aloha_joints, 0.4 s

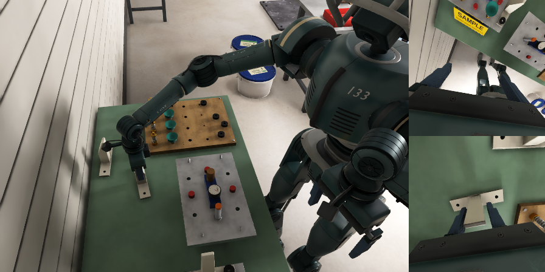R joints 69 27 -81 49 -103 77 28, 594 -266 45, -1 0 -100, -11 -99 0, 44. L joints 106 68 -77 129 -67 107 -115, 315 259 353, 0 0 -100, 0 -100 0, 110. Torso joints 487. Base. Camera 675 425 902, -30 -63 -72, -91 41 2
[1.850, 1.189, -1.350, 2.249, -1.174, 1.868, -2.007, 1.00, 1.205, 0.479, -1.419, 0.851, -1.804, 1.348, 0.483, 0.40, 0.487, 0.000, 0.000, 0.000]

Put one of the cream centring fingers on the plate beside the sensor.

[1.850, 1.189, -1.350, 2.249, -1.174, 1.868, -2.007, 1.00, 1.205, 0.479, -1.419, 0.850, -1.803, 1.348, 0.483, 0.19, 0.487, 0.000, 0.000, 0.000]
